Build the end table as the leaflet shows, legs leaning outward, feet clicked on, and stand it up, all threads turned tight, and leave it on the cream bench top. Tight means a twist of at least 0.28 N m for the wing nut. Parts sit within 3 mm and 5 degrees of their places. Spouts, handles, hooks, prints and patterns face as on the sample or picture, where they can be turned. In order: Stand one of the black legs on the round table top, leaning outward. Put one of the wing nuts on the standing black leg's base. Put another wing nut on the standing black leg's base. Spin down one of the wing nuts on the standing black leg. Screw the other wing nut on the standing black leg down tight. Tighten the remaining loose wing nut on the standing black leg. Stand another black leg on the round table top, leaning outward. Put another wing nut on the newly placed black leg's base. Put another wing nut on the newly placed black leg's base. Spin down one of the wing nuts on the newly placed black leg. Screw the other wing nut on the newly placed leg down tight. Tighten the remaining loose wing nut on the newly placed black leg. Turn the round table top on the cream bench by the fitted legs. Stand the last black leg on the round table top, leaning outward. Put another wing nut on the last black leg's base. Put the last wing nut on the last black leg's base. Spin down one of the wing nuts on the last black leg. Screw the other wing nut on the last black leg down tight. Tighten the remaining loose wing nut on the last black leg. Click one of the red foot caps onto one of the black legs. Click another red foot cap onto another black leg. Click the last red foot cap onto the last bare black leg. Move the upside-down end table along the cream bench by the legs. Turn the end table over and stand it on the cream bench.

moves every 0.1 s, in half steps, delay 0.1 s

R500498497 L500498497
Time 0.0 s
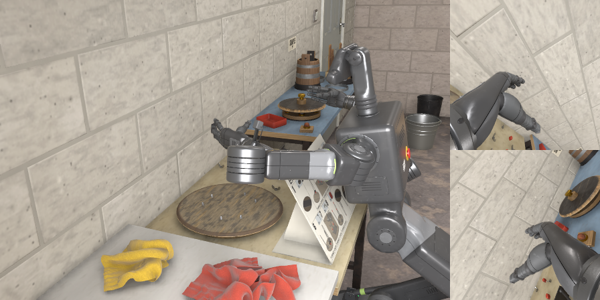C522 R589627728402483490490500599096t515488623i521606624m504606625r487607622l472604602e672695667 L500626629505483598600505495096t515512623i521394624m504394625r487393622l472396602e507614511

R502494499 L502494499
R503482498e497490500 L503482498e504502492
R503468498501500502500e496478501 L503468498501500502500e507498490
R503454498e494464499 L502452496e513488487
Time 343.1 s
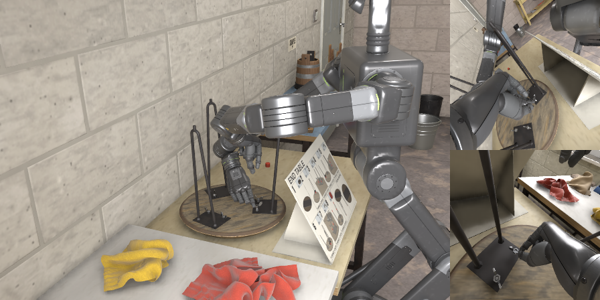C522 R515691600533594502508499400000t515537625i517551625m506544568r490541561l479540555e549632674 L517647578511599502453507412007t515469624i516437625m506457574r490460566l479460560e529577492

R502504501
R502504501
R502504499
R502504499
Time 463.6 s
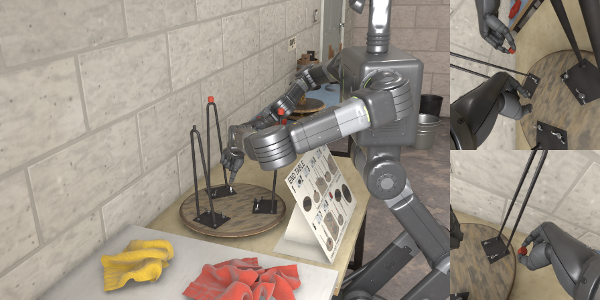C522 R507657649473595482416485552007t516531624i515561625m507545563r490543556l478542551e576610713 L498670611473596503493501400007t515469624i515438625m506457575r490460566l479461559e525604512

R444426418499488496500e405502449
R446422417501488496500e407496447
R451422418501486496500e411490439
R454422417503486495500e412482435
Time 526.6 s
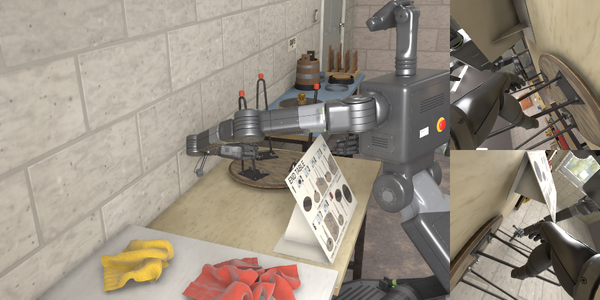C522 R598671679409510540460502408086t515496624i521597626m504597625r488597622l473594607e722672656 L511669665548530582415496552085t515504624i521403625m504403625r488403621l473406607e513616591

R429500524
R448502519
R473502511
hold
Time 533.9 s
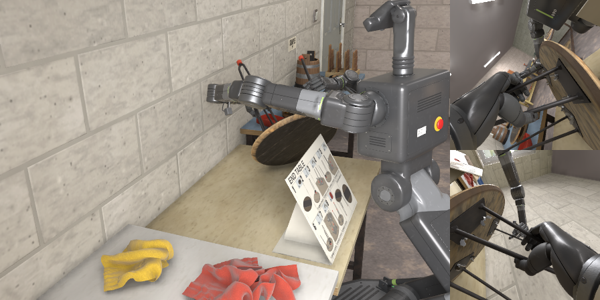C522 R585631723419556482466430437023t520523622i520564622m504558621r488566622l473588610e683655707 L535633694556574537419559504034t520490624i521438623m505445621r488439621l473428609e522594613

R514446514471492484500 L519434495471494479500
R514450511470492483500t499526492 L518438497471494479500
R511454512471492482500t499524493 L519442495468492476500
R511456512471492479500 L519442495468490476500l499504501
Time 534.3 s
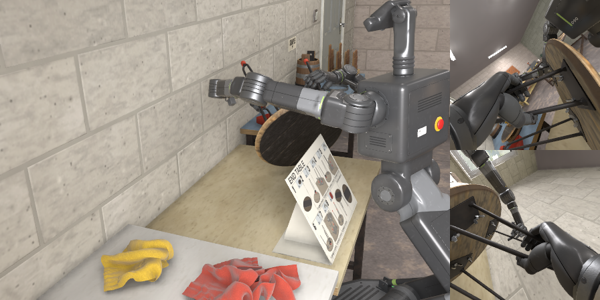C522 R587624726425557468464423447016t518527621i520558621m504558621r488566622l473589609e680650711 L538627694561574528425565493036t516494624i521440623m505445621r488439621l474425608e523592614

R509458508471494479500e488462524 L519444492468490476500
R510460503471494479500 L518446491468490476500
R510464503471494476500t502527492 L518450491466490475500t504448486l499504500
R509466505471494476500i500495499 L516454493465488474500
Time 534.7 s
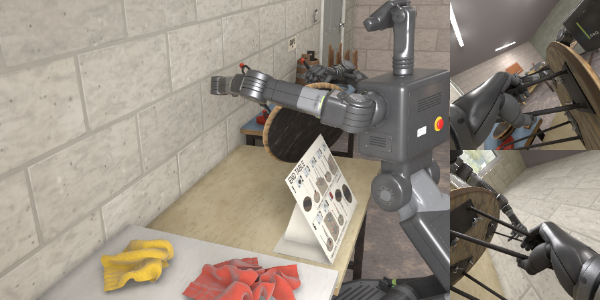C522 R589619728434558453457419461018t515524622i520556621m504558621r488566622l473590609e678645714 L542620693569570516434571476037t513495624i521440623m505445621r488439621l474422608e522590612

R507466504469494475500 L514456493465488474500r500505498l498505501
R506466502469492475500 L514454493465488474500
R507464501467494473500t505530491 L512452492465490474500
R506462499467494473500 L512450492465490474500t509447486l498506501
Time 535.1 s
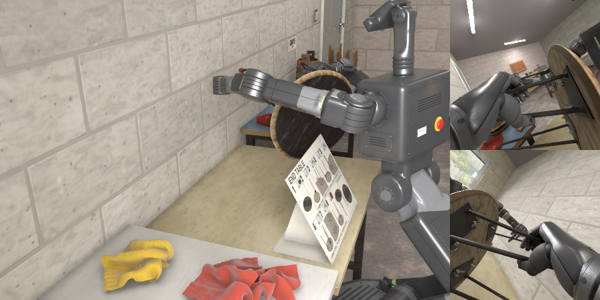C522 R590616729441556441450418471020t512522622i520556621m504558621r488566622l473591609e676642716 L545616692576565509443572461038t509496624i521441623m505445621r488442620l475419608e521589611

R507460498467494471500 L512448492465488474500
R504458498467494471500 L510446490463488472500
R504456498468492469500 L510444490463488472500
R503456497467492468500 L509444492463488472500
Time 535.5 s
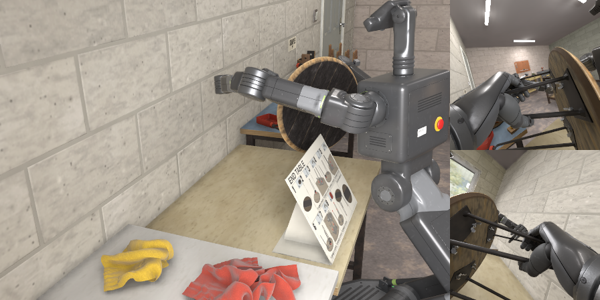C522 R591610730452550428441421485022t509520622i520555621m504558621r488566622l473592608e673638717 L548609690584554500455570445040t505497623i521441623m505445621r488442620l476417607e520587608

R504456495468494466500 L509446492463488472500
R502460494468494466500t509534491 L508452491463490472500
R501464493467494465500e498470509 L508458491463490470500e491504480
R499468492467494465500 L508462491462490471500
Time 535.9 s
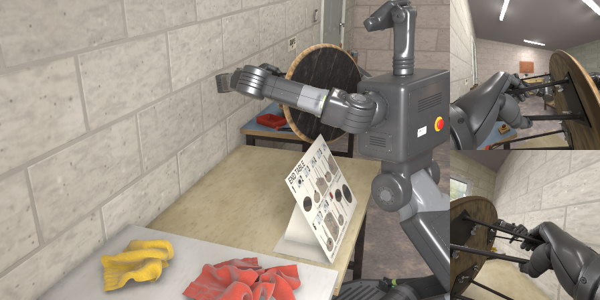C522 R592605730461543418431428495025t505516621i520554621m504558621r488566622l474593608e672634719 L550603689591542496466566433041t501500622i521442623m505445621r488442620l476416607e519585604

R500472490467496465500 L506468492462490471500t517443488l496508502
R500478490467496465500 L508470491462490471500
R500482487466496462500 L509476489460492470500t519442488
R500488487466496462500 L509482489460492470500
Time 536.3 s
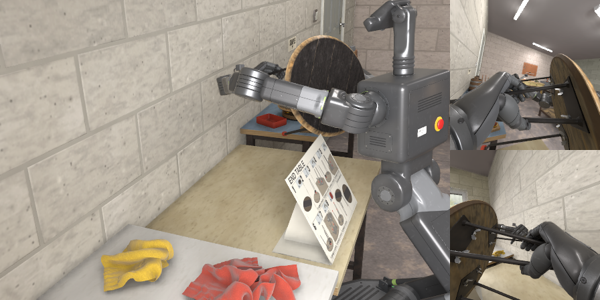C522 R592603729470534411422438503028t502514621i520554621m504558621r488566622l474594607e672633719 L551599687596528493478558421042t496501621i521443623m505445621r488442620l476414607e517586600

R500490484466498462500l498499501 L509488489460492470500
R498496483466498462500t516540491 L509494489460492470500t522441489
R500498482466498462500l498498501 L510496488458494469500
R499502479465498461500t517541492 L509500486458494469500t524440490
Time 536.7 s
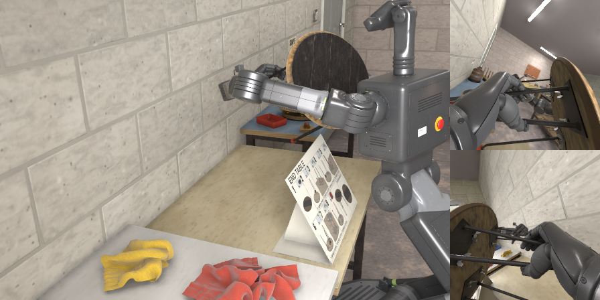C522 R593603728476525406414450508029t499512621i520555621m504558621r488566622l474598605e674634719 L551599686599514492486548414043t492503620i521444622m505445621r488442620l477413606e515587596

R499502476465500461500l498497501 L510502485457496470500
R500506474465500461500l498497501 L510506485457496470500i500511495
R499510473465502461500e532512495 L511510483457498467500t527439491e495500483
R499516473465502461500e536512494 L513516485457498467500t528439492e495502483
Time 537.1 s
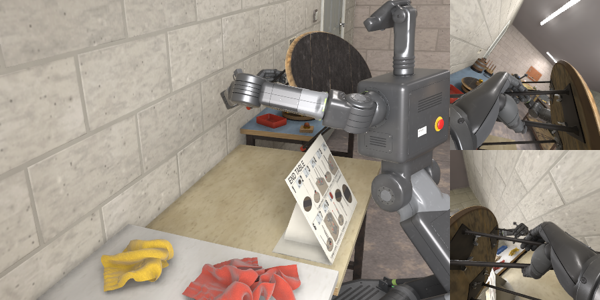C522 R594607725482511402406468514032t495509620i520555621m504558621r488566622l474602603e678638718 L551602683600497493494534406044t486504618i521445622m505445621r488442620l478411605e514589592

R500518472465502464500t521545492l498496502e538514492 L514522483455498466500e495506483
R500526469464502462500t522545492e539518490 L514526483455500466500
R499532466465504461500 L514532480455500466500
R499540466465504461500 L514540480455500466500e491534477
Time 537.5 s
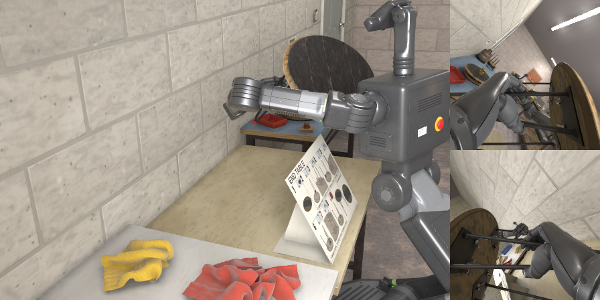C522 R595613721483497402403485518032t493509620i520555621m504558621r488566622l474602603e684642716 L551609680598481495498518402044t485504618i521445622m505445621r488442620l478410605e513592588

R499546466466502462500e530534476 L514546480455502466500e492538478
R499552466465502464500l498496502 L514552480455502466500e494534485
R499554466465502464500 L514554480455502466500e496524492
R500546469468504466500 L515548481460502467500e498520496
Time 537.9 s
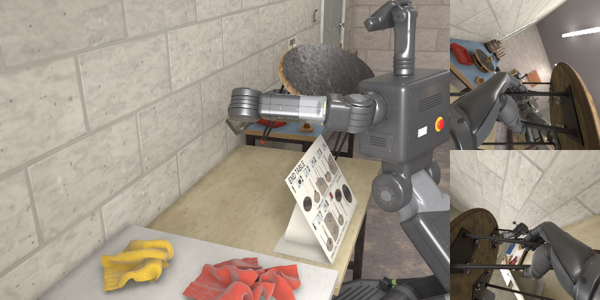C522 R595624717481484403402503519032t492510620i520556621m504558621r488566622l475603603e689649711 L551620676594466499500502400044t485504618i521445622m505445621r488442620l478410605e511600585

R501536470473502470500 L517536485464504471500
R499520476479502475500 L517520488469504477500
R498510480482502478500 L518510491474504481500
R497498485 L517498495477502484500
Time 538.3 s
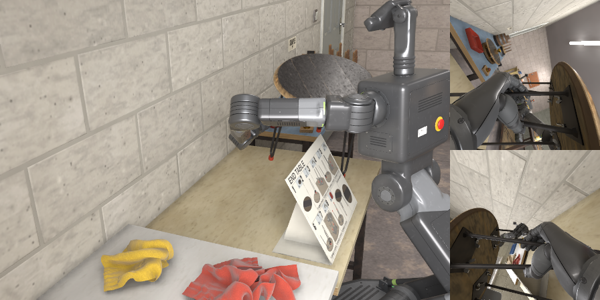C522 R596631715479477405403513519032t492511620i520556621m504558621r488566622l475603603e693651708 L551627675591458502499493400043t485503618i521445622m505445621r488442620l478410605e511604585

hold
hold
L517484498
Ri500495498
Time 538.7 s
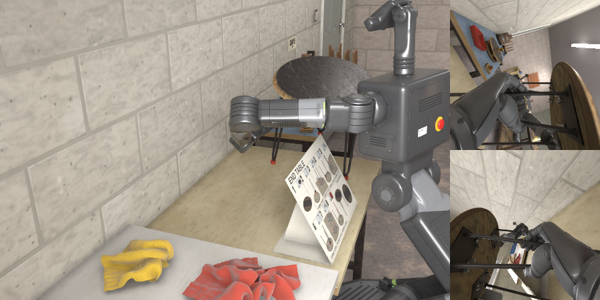C522 R596632714478476405403515519031t492511620i520557621m504558621r488566622l475603603e693652708 L551628674590457503499491400043t485503618i521445622m505445621r488441620l478410605e511604585

R496486486490500487500
R495488483 L517482495480504489500
R495490481486502486500 L516482493478504489500
R496492476483502486500 L513482490476504488500
R497498472481502485500l497496502 L514486489475504487500
R497508472481502485500 L514494489473504488500
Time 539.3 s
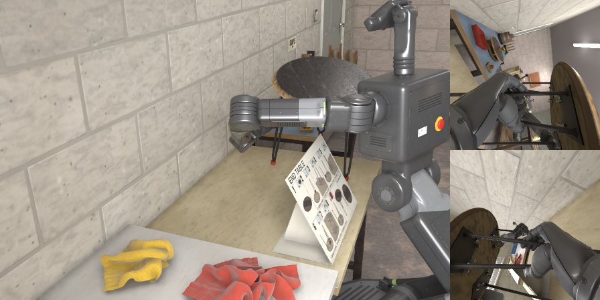C522 R596633713478473406403516519031t492511620i520557621m504558621r488566622l475603603e694653706 L551628673590457504499488401043t485503618i521445622m505445621r488441620l478410605e511603583

R497516472481502485500e508524478 L516502487473504488500
R497520472482502488500 L516506487473504488500r500502500
R497520475483502489500 L515508491476504488500e499502492
R497518482488502490500 L515508497479504491500e498514499
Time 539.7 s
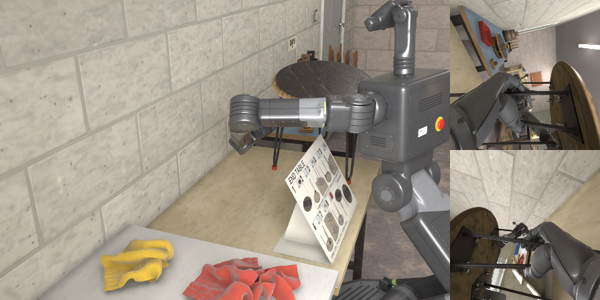C522 R596639710477467409403517518031t492512620i520557621m504558621r488566622l474603603e695659702 L550631671590457506498482402043t486502618i521444622m505445621r488441621l478410605e511603581

R498514490495502491500 L516508505485504493500r500504499
R498508499499502492500 L517504511489504494500
R499506502502502494500 L517502517493506496500
R501504506505504497500t521539493 L519500518496506499500
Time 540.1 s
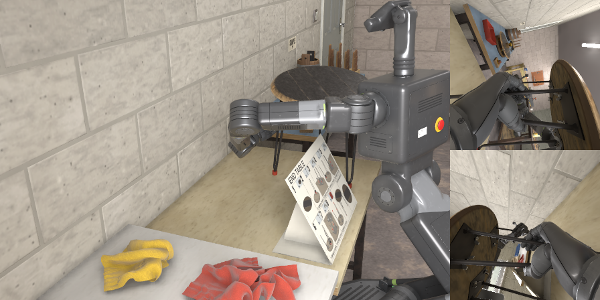C522 R596644710476467409403516520029t495515620i520558622m504558621r488566622l473602603e694660701 L550635672590458505497482402042t490500620i522442623m505445621r487440621l476411606e511607583

R501504506508504499500l499496502 L518500520500506500500t525443490i498514495r501504499
R499504507510504500500 L518500520502506501500
R499504507512504502500t519536493l500496502 L518502520502506501500
R500504510513504503500 L518502520503506503500t520447488i499519493r500503499
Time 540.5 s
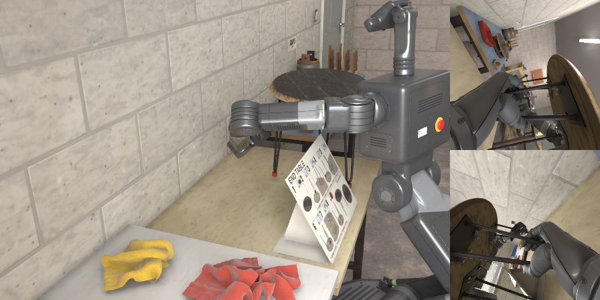C522 R597648714475473407403512523026t501519620i520562622m504558621r488566622l472600605e692661701 L550637677592462500495488401039t499494622i520436624m505445621r488440621l473415607e512610589

R502504510513504506500i501489497 L517502517504506501500
R502502510513504506500 L515502513504506501500
R502500507513504506500 L514502511504506501500
R502498507513504506500t512530493l500497501 L512502510506504502500
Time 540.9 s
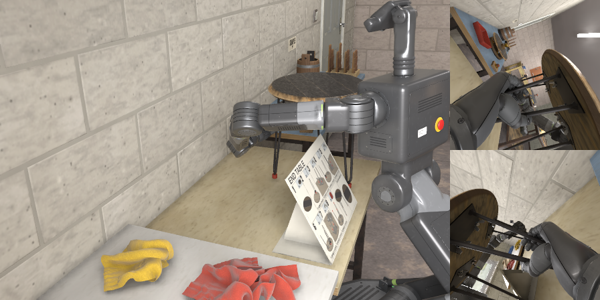C522 R597652716474478406404507526023t506524621i520566623m504558621r488566622l472598606e691661701 L551639680594465496493493400036t506490623i519432624m505445621r488441620l472419608e514612595

R504498508512504504500 L511504509506504502500t510454488i501525492l501506501
R502498507i500485496l501497501 L508504506
R502496504506502502500l501497501 L505504504
R502496504504502501500l500496502 L503502503500500500500t504454487r500502500
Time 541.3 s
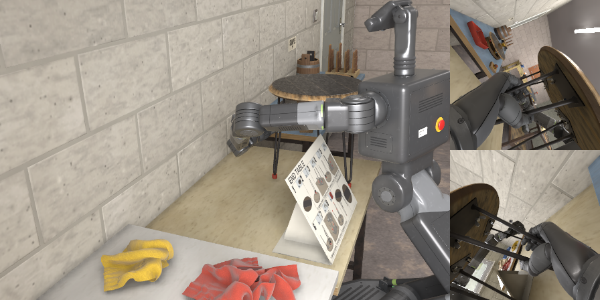C522 R598653717473481406404503527024t509523621i520566623m504558621r488566622l472595607e689661701 L552640682594466493491496400035t510489623i521433624m505445621r488442620l473422609e515613598

hold
hold
Ri500484496l500499500 Lt502454487l500502500
hold
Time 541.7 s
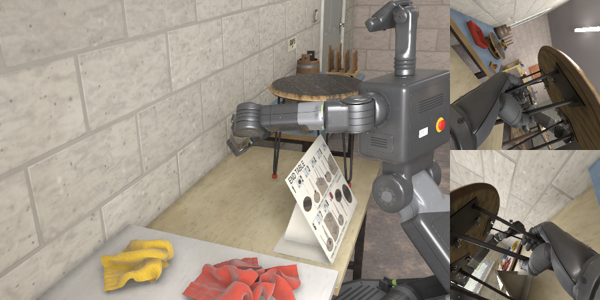C522 R598653718473481406404503527023t509524621i521567623m504558621r488566622l472592608e689661701 L552640682594467493491496401035t510489623i521433624m505445621r488443620l473422609e515614598

Rl501496501 Lt501454487r501500500
R500496500i500483495l501495502 L503504500
R502504501t505519496i500489497l500497501 L501510498t500469494i499516496r500501500l500502500
R502506501t501505500i500497500l500501500 Lt500493500i500504500r499501500l500501500
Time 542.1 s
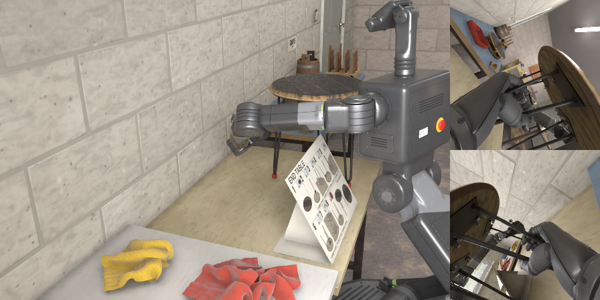C522 R598653718473482405404502527024t510523622i521566623m504558621r488566622l473592608e689661701 L552640682594467493491496401036t509490623i521433624m505445621r488442620l474422608e515614599

R502508501t499500500i500501501m500501500r500501500l499501499 L501512498t500501500i500499500m500499500r499500500l500499500
Rt499500499i500502500m500502500r500502500l499502499 Lt500501500m500498500r500499500l500498500
Rt499501499i500501499m500503500r500503500l500503499 Lt499500499i500499499m500497500r500497500l500497500
Rt499501500i500502500m500503501r500503500 Lt499501499i500499500m500497500r500497500l500497500
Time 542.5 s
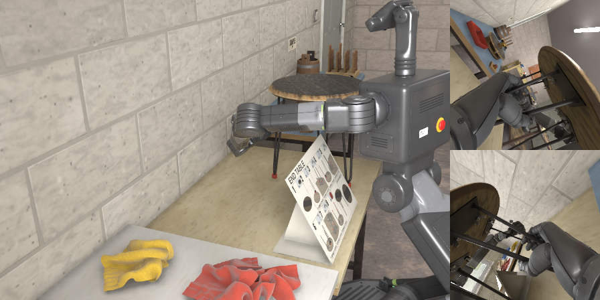C522 R598654718473482405404502528030t510519622i521569623m504560621r488568622l473593608e688661702 L552641682594466493491496400041t510493623i521430624m505443621r488441620l474420608e515614599

Rt501495501i500508501m500511502r500509500l500506497 Lt500504500i500492501m500489502r500491500l500493500
Rt504486502i500517502m500519503r500517500l500507496 Lt503508501i500486502m500478504r500479501l499487499
Rt506477502i500521501m500524503r500517501l500508496 Lt504510501i500482501m500474503r500472501l500491500
Rt504480501i500518500m500522502r500518500 L503498497t504512501i500481500m500474502r500478501l500492498
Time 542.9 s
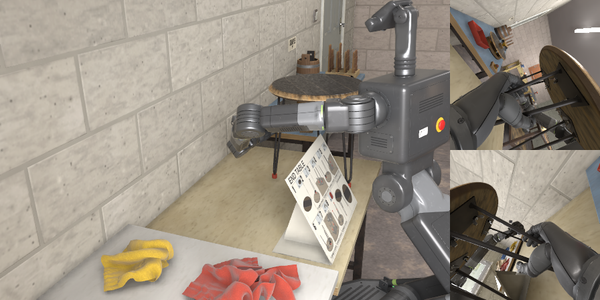C522 R598655718472482406404503528071t514501624i521590625m504583625r488587622l473600604e689661701 L552642682594466493491496400073t513502624i521413626m504417625r488415622l473406608e515615599

Rt502486500i500514500m500521501r500516499l499506497 Lt502510500i500485500m500479501r500480500l500493497
Rt500495500r500512499 Lt501505500i500490500l499491495
Rt500499500i500503500 Lt501499500
Lt500497501r500497500l499496498
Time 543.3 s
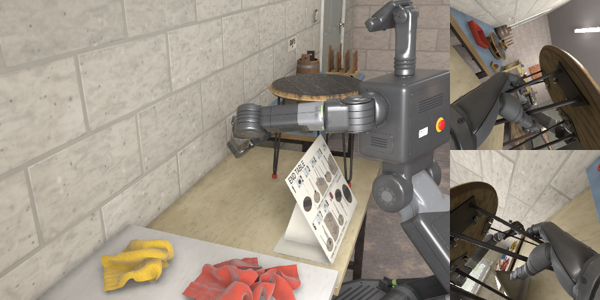C522 R598655718472483406404503528093t515492624i521600625m504600626r488601622l472604602e689661701 L552642682594466493491496400094t515509624i521400626m504400626r488400622l473400604e515615599

Lr500499500
Lt500499500
Ll500501501
Rl500499501 Ll500503501
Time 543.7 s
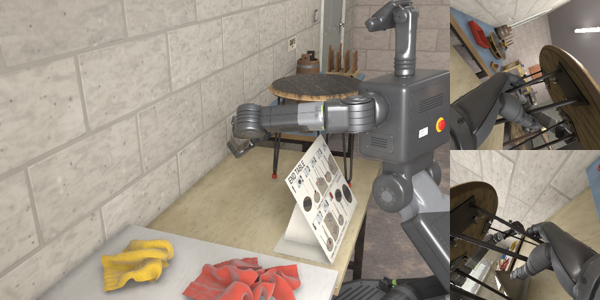C522 R598655718472483406404503528092t515493624i521600625m504600626r488601622l472604602e689661701 L552642682594466493491496400092t515507624i521400626m504400626r488399622l472397603e515615599

Rl500498501 Ll500502501
Rl500497502
hold
R500496497l500498501
R498496496 L500496497
hold
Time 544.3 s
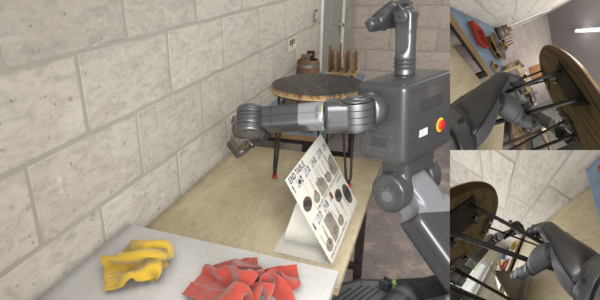C522 R598655718472483406404503528092t515493624i521600625m504600626r488601622l472600604e689661701 L552642682594466493491496400092t515507624i521400626m504400626r488399622l472399604e515615599

hold
hold
R504490508 L488502498
R508484522 L473508498
